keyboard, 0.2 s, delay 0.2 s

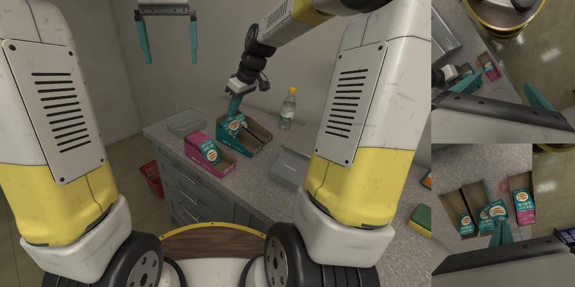R 58 311 652, -26 93 25, -70 0 -72, 2. L -118 104 548, 0 100 0, -100 0 -2, 110. Camera 509, 0 57 82, 100 0 0

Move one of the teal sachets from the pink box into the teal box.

R> d16 f3 w26 j1
